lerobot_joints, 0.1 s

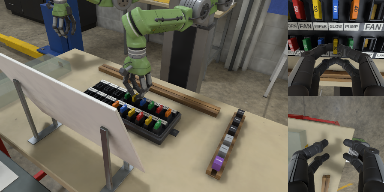R joints 37 -11 67 60 114 155 -113, 414 -451 117, 0 0 -100, -99 -17 0, 32, tips 18 -24 146, 18 24 146, -18 24 146, -18 -24 146. L joints -12 8 62 27 136 121 -121, 573 103 67, 0 5 -100, -2 -100 -5, 1, tips 18 7 145, 18 -10 145, -18 -4 145, -18 4 144. Torso joints 775. Base. Camera 1112 459 530, -69 -42 -59, -54 84 4
{"right_j1.pos": 37.3, "right_j2.pos": -11.2, "right_j3.pos": 66.8, "right_j4.pos": 59.6, "right_j5.pos": 114.1, "right_j6.pos": 154.8, "right_j7.pos": -113.1, "right_grip.pos": 26, "right_thumb_x.pos": 18.4, "right_thumb_y.pos": -23.9, "right_thumb_z.pos": 146.4, "right_index_x.pos": 18.4, "right_index_y.pos": 24.5, "right_index_z.pos": 146.3, "right_middle_x.pos": -18.4, "right_middle_y.pos": 24.5, "right_middle_z.pos": 146.3, "right_ring_x.pos": -18.4, "right_ring_y.pos": -24.4, "right_ring_z.pos": 146.3, "left_j1.pos": -12.1, "left_j2.pos": 8.4, "left_j3.pos": 62.4, "left_j4.pos": 26.9, "left_j5.pos": 135.8, "left_j6.pos": 121.3, "left_j7.pos": -121.2, "left_grip.pos": 1, "left_thumb_x.pos": 17.8, "left_thumb_y.pos": 7.0, "left_thumb_z.pos": 144.7, "left_index_x.pos": 18.4, "left_index_y.pos": -10.4, "left_index_z.pos": 145.4, "left_middle_x.pos": -18.4, "left_middle_y.pos": -4.4, "left_middle_z.pos": 144.5, "left_ring_x.pos": -18.4, "left_ring_y.pos": 4.2, "left_ring_z.pos": 144.3, "t1.pos": 775.1, "forward.pos": 0.0, "left.pos": 0.0, "turn_left.pos": 0.0}

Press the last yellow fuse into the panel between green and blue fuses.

{"right_j1.pos": 37.2, "right_j2.pos": -11.1, "right_j3.pos": 66.9, "right_j4.pos": 59.6, "right_j5.pos": 114.1, "right_j6.pos": 154.9, "right_j7.pos": -113.1, "right_grip.pos": 26, "right_thumb_x.pos": 18.4, "right_thumb_y.pos": -24.1, "right_thumb_z.pos": 146.4, "right_index_x.pos": 18.4, "right_index_y.pos": 24.8, "right_index_z.pos": 146.4, "right_middle_x.pos": -18.4, "right_middle_y.pos": 24.8, "right_middle_z.pos": 146.4, "right_ring_x.pos": -18.4, "right_ring_y.pos": -24.7, "right_ring_z.pos": 146.4, "left_j1.pos": -12.0, "left_j2.pos": 8.5, "left_j3.pos": 62.1, "left_j4.pos": 26.8, "left_j5.pos": 135.9, "left_j6.pos": 121.2, "left_j7.pos": -121.2, "left_grip.pos": 0, "left_thumb_x.pos": 17.8, "left_thumb_y.pos": -28.9, "left_thumb_z.pos": 117.7, "left_index_x.pos": 19.4, "left_index_y.pos": 40.7, "left_index_z.pos": 97.5, "left_middle_x.pos": -18.4, "left_middle_y.pos": 42.7, "left_middle_z.pos": 98.5, "left_ring_x.pos": -18.4, "left_ring_y.pos": -42.6, "left_ring_z.pos": 97.5, "t1.pos": 774.9, "forward.pos": -0.1, "left.pos": 0.0, "turn_left.pos": 0.0}
